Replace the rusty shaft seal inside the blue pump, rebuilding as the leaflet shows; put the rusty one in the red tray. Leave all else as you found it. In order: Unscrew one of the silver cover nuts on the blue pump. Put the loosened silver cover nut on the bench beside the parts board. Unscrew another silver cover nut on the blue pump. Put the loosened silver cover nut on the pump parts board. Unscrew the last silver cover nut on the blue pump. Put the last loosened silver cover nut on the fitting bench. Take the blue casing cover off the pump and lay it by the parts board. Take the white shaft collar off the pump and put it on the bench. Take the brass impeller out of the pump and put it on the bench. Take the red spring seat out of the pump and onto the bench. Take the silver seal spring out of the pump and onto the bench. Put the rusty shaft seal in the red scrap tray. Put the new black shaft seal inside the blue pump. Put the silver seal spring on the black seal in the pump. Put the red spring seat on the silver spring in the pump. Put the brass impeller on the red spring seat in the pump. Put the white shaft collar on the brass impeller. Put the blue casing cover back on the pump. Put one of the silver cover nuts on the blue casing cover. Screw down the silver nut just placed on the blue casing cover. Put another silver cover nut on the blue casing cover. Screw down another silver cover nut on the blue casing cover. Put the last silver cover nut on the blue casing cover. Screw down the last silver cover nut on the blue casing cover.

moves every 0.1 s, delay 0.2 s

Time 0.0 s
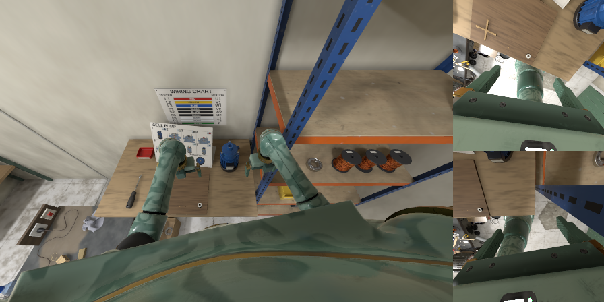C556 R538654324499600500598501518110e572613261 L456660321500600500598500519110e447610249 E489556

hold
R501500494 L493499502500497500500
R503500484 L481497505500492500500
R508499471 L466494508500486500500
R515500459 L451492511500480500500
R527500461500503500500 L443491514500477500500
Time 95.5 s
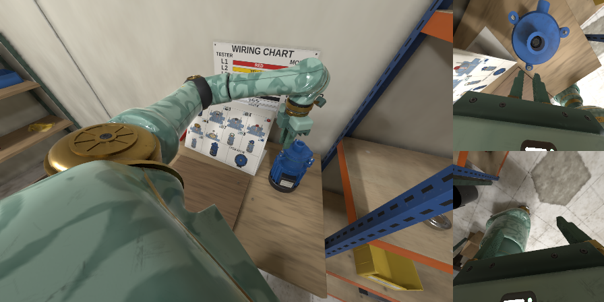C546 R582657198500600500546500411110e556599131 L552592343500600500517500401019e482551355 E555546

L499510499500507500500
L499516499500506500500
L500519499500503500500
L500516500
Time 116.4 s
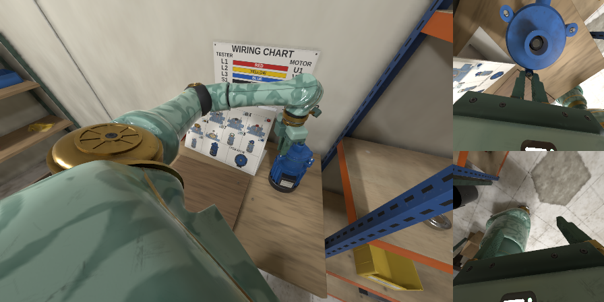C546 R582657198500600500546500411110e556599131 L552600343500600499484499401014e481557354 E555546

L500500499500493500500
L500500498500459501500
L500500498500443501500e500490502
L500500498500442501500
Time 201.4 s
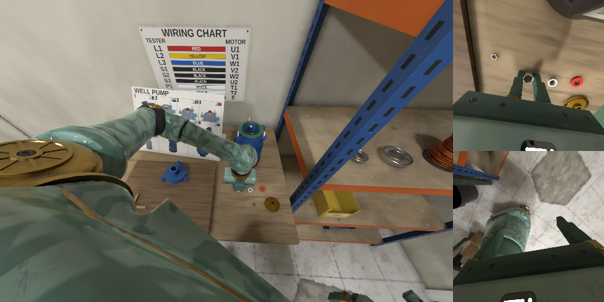C550 R587655227500600500572500431110e585598155 L514648320500600500600500491020e448570337 E536550

L500454501
L500450501
L500449503
L503447512
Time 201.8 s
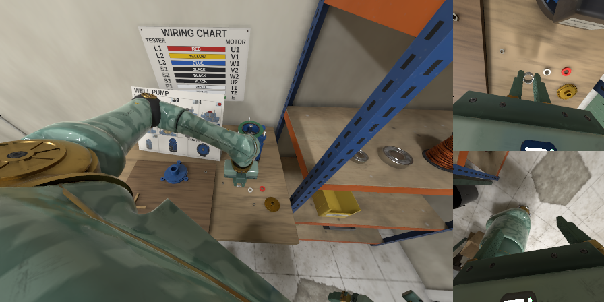C550 R587655227500600500572500431110e585598155 L514629320501600500600499491020e446560341 E536550

L506445522
L508445531
L510448536
L512458543
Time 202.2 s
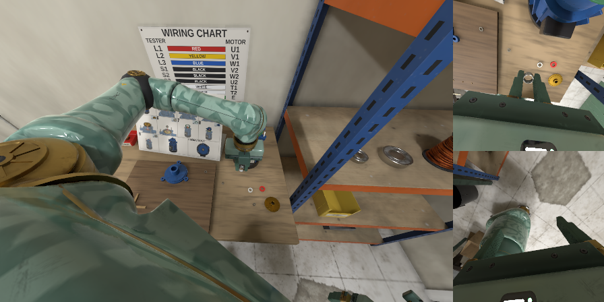C550 R587655227500600500572500431110e585598155 L516609327501600500600499491020e446546343 E536550

L515470551
L516486557
L516497558
L511504542
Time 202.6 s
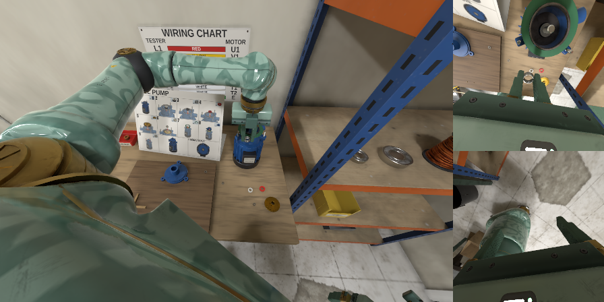C550 R587655227500600500572500431110e585598155 L523593349500600499600500491020e451539344 E536550

L506507522
L502505509
L500502502
hold
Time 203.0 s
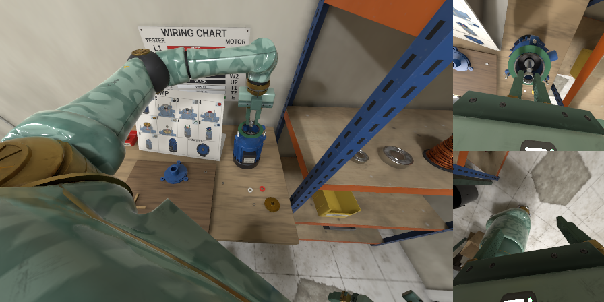C550 R587655227500600500572500431110e584598155 L526594361500600499600500491020e456541344 E536550

hold
hold
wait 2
L500501500
L500503500
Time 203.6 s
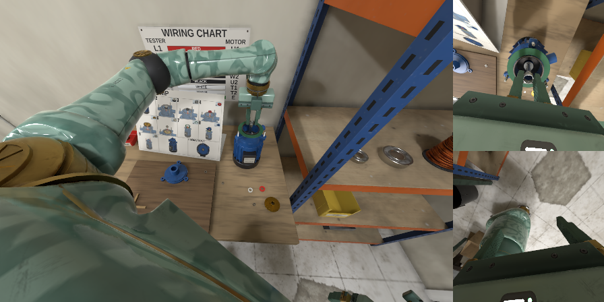C550 R587655227500600500572500431110e585598155 L526595362500600500600500491020e456541344 E536550

L500505500
L500506500
L500505500
L500504500
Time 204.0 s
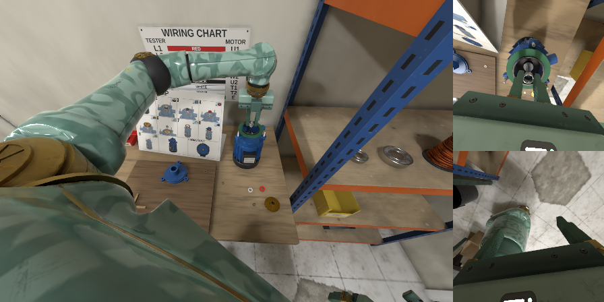C550 R587655227500600500572500431110e585598155 L526597362500600500600500491020e456542344 E536550

hold
hold
hold
L499505500
L499512500
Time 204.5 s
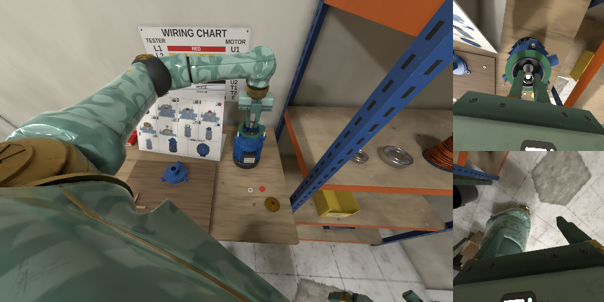C550 R587655227500600500572500431110e585598155 L526598362500600500600500491020e456543344 E536550

L500519500
L500521500
L500517499
L500509499
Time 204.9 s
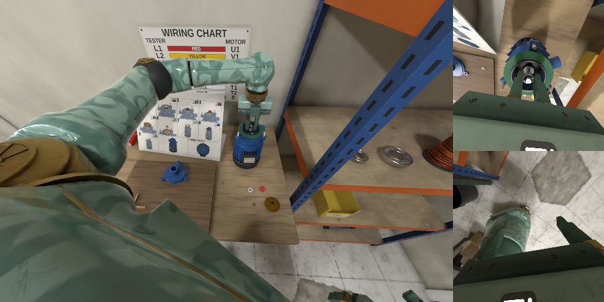C550 R587655227500600500572500431110e584598155 L526605362500600500600500491020e457547343 E536550

hold
hold
hold
hold
